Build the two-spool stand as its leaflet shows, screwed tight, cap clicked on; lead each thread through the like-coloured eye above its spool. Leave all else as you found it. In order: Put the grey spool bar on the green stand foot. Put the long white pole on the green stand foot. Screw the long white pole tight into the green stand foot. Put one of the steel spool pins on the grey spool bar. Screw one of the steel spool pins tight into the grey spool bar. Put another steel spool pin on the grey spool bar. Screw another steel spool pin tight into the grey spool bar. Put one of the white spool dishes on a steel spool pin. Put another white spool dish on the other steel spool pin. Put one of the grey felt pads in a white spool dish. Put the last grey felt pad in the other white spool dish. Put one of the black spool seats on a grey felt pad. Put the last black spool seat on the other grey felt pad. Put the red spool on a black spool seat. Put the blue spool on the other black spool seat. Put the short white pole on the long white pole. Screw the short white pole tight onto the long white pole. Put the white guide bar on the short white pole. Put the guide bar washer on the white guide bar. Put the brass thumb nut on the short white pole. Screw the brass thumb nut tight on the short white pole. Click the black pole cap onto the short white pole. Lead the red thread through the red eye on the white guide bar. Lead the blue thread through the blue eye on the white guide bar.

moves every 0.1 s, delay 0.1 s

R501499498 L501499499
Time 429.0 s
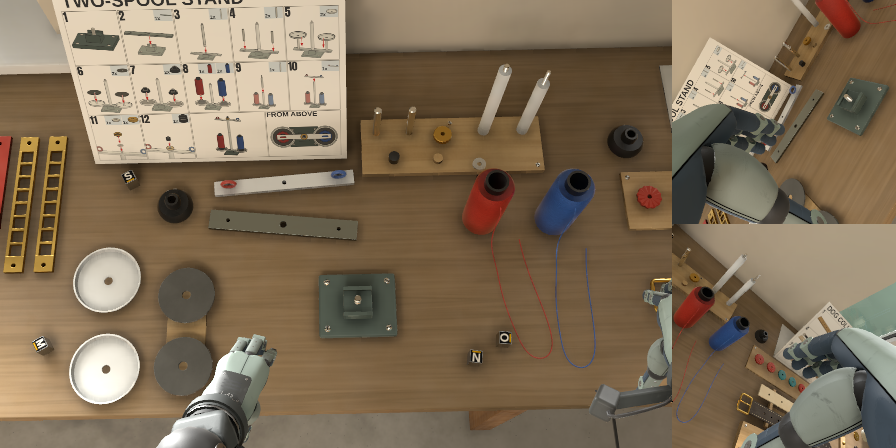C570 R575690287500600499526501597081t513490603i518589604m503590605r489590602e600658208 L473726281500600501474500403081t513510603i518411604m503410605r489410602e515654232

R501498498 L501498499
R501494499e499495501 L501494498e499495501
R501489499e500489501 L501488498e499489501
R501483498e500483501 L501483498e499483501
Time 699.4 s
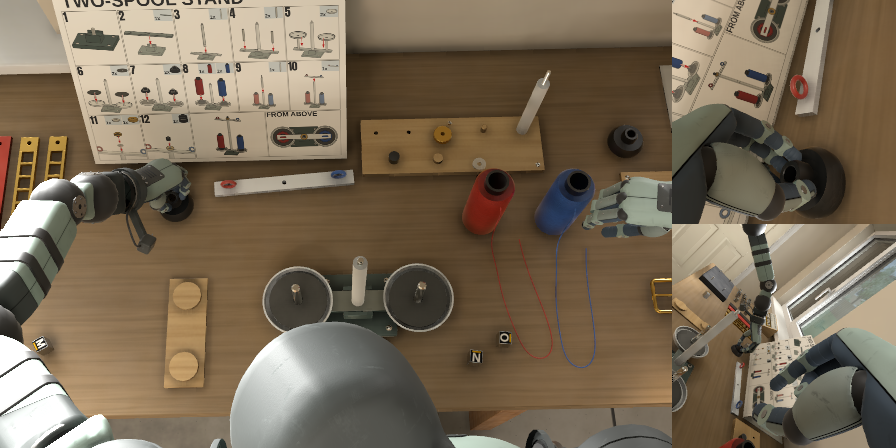C570 R575717327458591506411458517007t513525604i513553606m506536562r491533555e633671257 L430785366500600500439500421017t513475605i518447605m503445605r490452602e402701289

L500491499e498499499
L500482499e494495497
L503475496500501500500e491491495
L507471493500502500500
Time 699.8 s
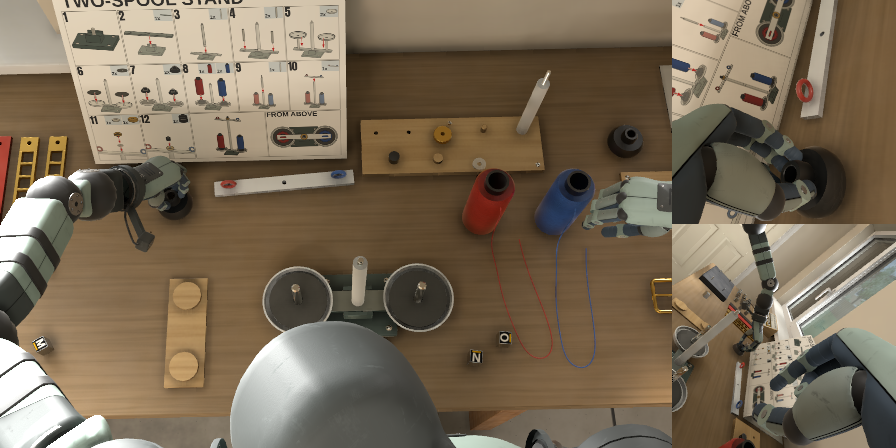C570 R575717327458591506411458517007t513525604i513553606m506536562r491533555e633671257 L430782366500600500439500421017t513475605i518448605m504445605r490452602e400700288

L518474484500505500500
L529479475500507500500
L535482470500508500500
L536481469500509500500
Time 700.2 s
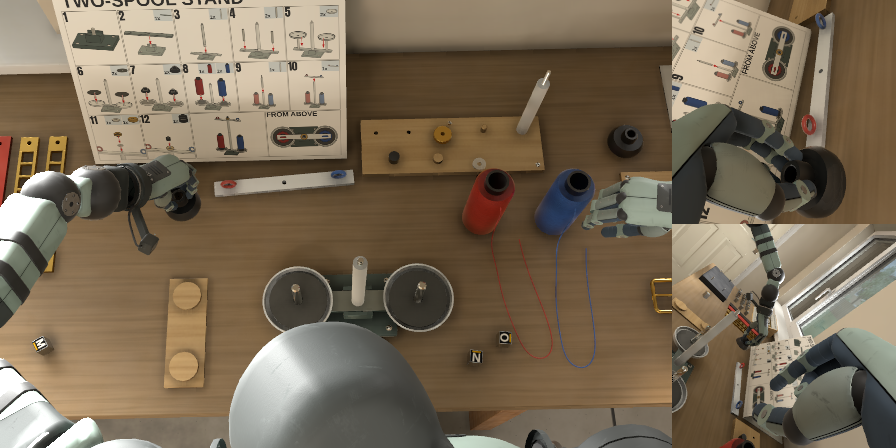C570 R575717327458591506411458517007t513525604i513553606m506536562r491533555e633671257 L437771360499600501434500425017t513475605i518448605m504445605r490452602e395696285

L536480469500509500500e495497494
L536481468500509500500e497499496
L536482468499509499500e499499499
L536480469500509499500
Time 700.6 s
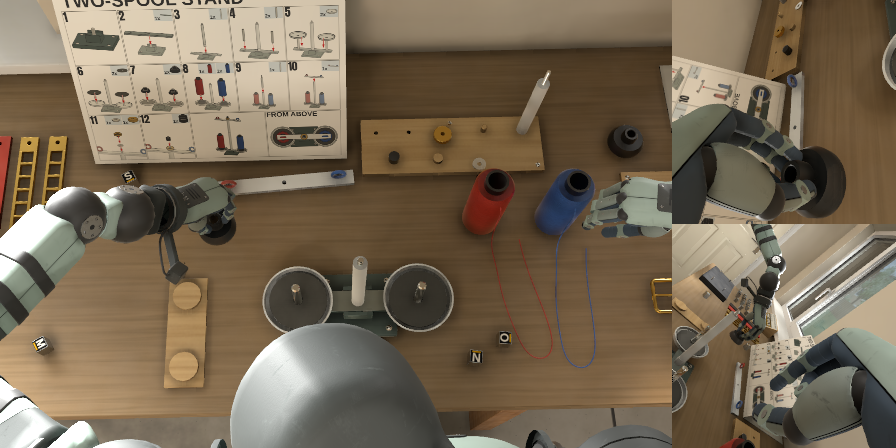C570 R575717327458591506411458517007t513525604i513553606m506536562r491533555e633671257 L453764347499600501425500434017t513475604i518448605m504445605r490452602e392694281

L536480470500509500500
L536481469500509500500
L536482469500509500500
L534483470500509500500e510503513
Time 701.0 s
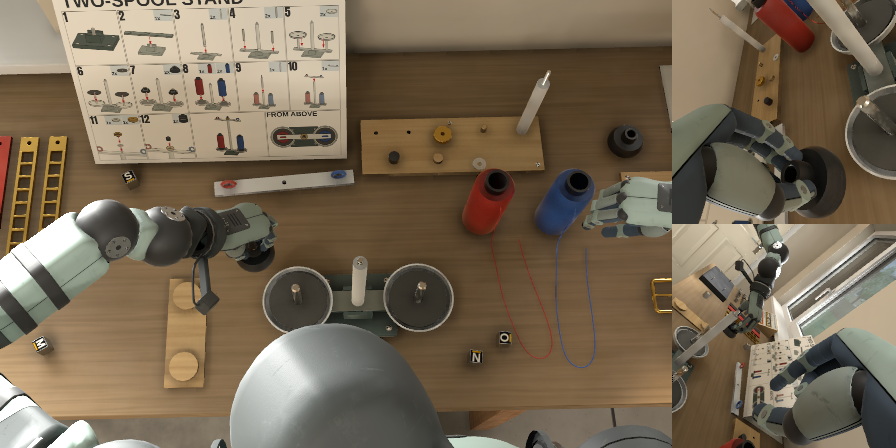C570 R575717327458591506411458517007t513525604i513553606m506536562r491533555e633671257 L470755333499600501416500446017t513475604i518448605m504445605r490452602e394693285

L528488475500507500500e511505512
L521495481499505500500e509506510
L511504489499503500500
L504510495
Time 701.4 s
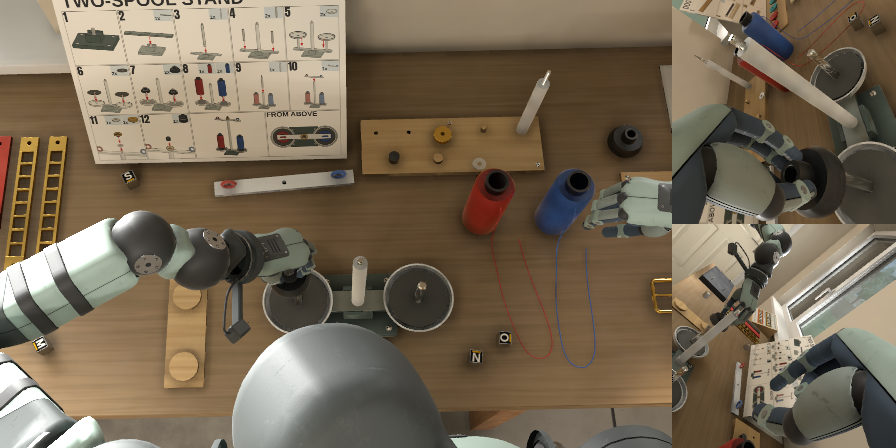C570 R575717327458591506411458517007t513525604i513553606m506536562r491533555e633671257 L481751324499600501411499453017t513475604i518448605m504445605r490452602e397694288

L500509498
hold
hold
hold
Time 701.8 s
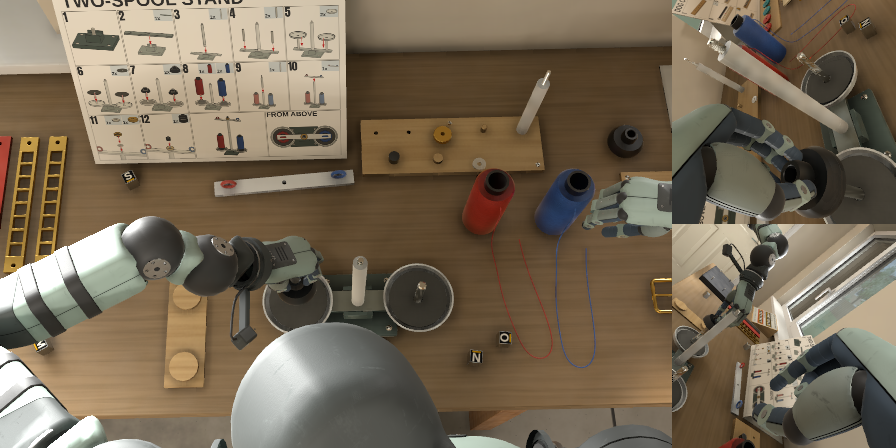C570 R575717327458591506411458517007t513525604i513553606m506536562r491533555e633671257 L482754323499600500411499454017t513475604i518448605m504445605r490452602e398696288

L499499499501500499500
L498499498503500500500
L498499498504500500500
L498500497504500500500
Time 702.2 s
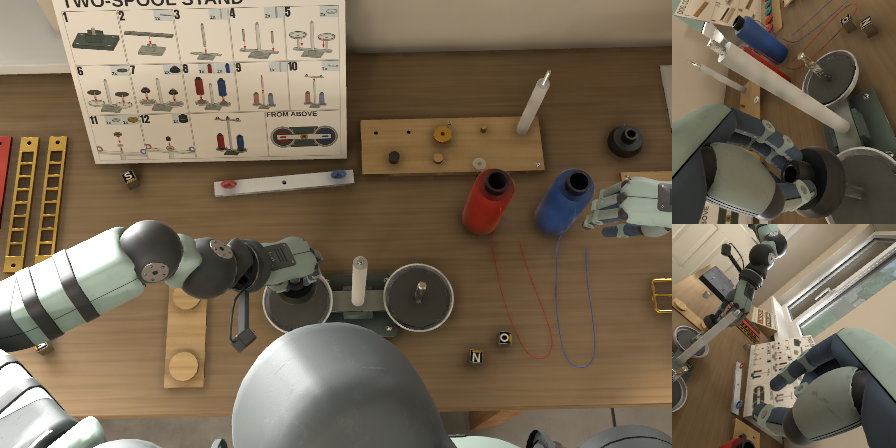C570 R575717327458591506411458517007t513525604i513553606m506536562r491533555e633671257 L482754323499600503411500455017t513475604i518448605m504445605r490452602e397696287

L498501498503500500500
L499502498
L499503499
L499504499
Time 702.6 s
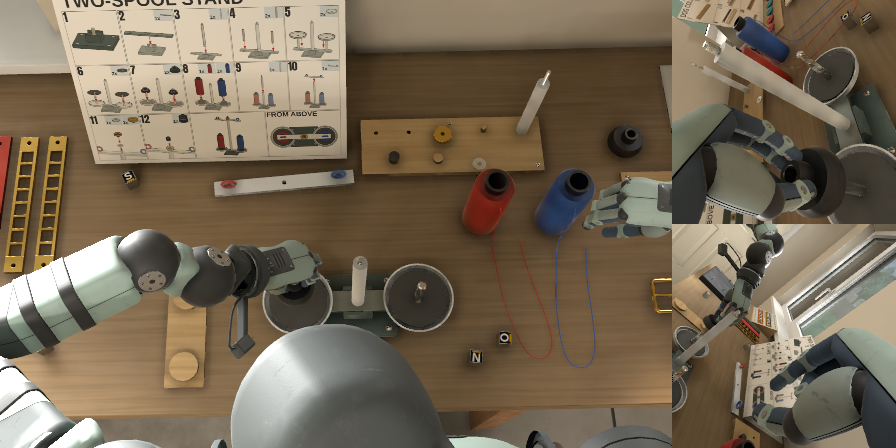C570 R575717327458591506411458517007t513525604i513553606m506536562r491533555e633671257 L481755323499600506411502455017t513475604i518448605m504445605r490452602e396696286

L499504499
L499504499
L500503499
L500503499
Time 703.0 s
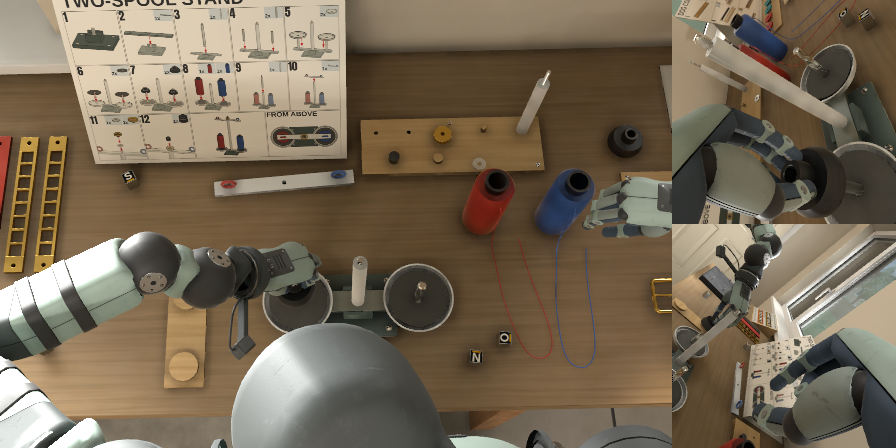C570 R575717327458591506411458517007t513525604i513553606m506536562r491533555e633671257 L481757323499600506411502455017t513475604i518448605m504445605r490452602e396697285

L500502499
L499501499
hold
hold
hold
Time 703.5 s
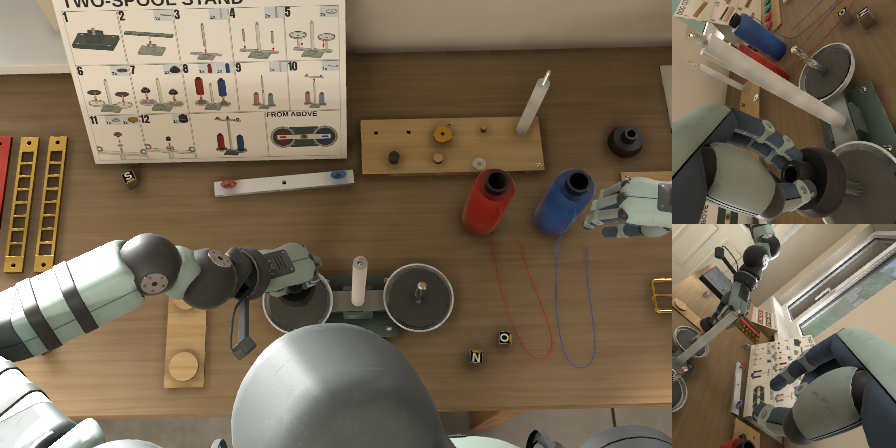C570 R575717327458591506411458517007t513525604i513553606m506536562r491533555e633671257 L481758323499600506411502455017t513475604i518448605m504445605r490452602e396698285

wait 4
L499508499
L499517499
L499523499
L499525499e504514494
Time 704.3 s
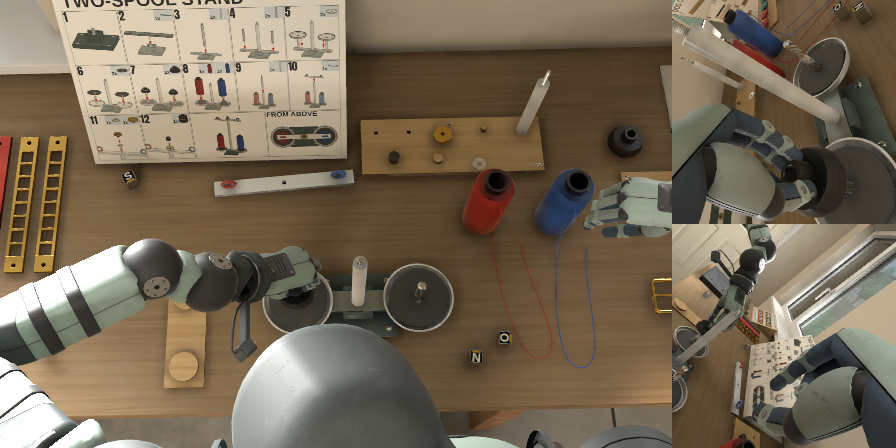C570 R575717327458591506411458517007t513525604i513553606m506536562r491533555e633671257 L481764323499600506411502455017t513475604i518447605m504445605r490452602e397700284

L499523499
L499520499
L499515499
L499511499
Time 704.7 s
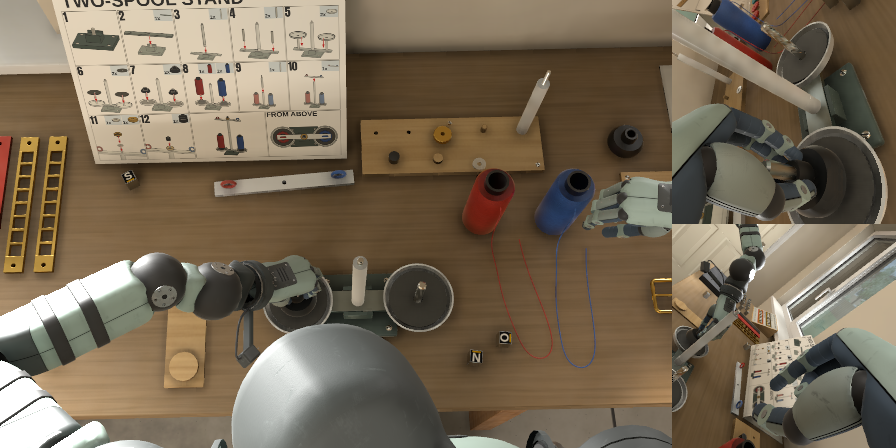C570 R575717327458591506411458517007t513525604i513553606m506536562r491533555e633671257 L481772323499600506411502455017t513475604i518447605m504445605r490452602e398704282

L499506499t501489497m500506497
Lt501492498i499505499m500505498
Lt500497500i500502500m500502500
Lt499500500i500499500m500499500
